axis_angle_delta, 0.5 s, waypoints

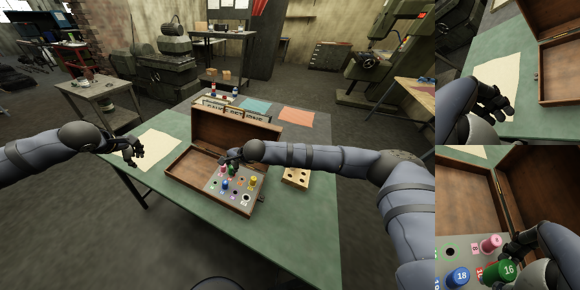R 545 -64 172, -1 0 -100, 94 34 -1, 22, tips 15 29 124, 24 66 125, 6 65 126, -10 43 56, -22 42 51. L 501 302 274, 0 0 -100, -100 0 0, 34, tips 15 -22 124, 21 -72 125, 4 -71 125, -13 -73 122, -28 -74 109. Base. Head 0 42. Camera 134 0 680, 74 0 -67, 0 -100 0

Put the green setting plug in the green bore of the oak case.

right position: 1.3 7.5 -4.8; rotation: 0.16 -0.99 -0.03 0.2; gripper: 0.7; thumb: 0.2 2.0 -0.6; index: -0.1 -1.0 -0.3; middle: 0.0 -1.0 -0.4; ring: 0.0 0.0 0.0; little: 0.0 0.0 0.0
left position: 0.0 0.0 0.0; rotation: -0.95 0.30 -0.10 0.1; thumb: 0.0 0.0 0.1; middle: 0.0 0.0 0.0; ring: 0.0 0.0 0.0; little: 0.0 0.0 0.0
base: 0.0 0.0 0.0
head: 0.2 0.0
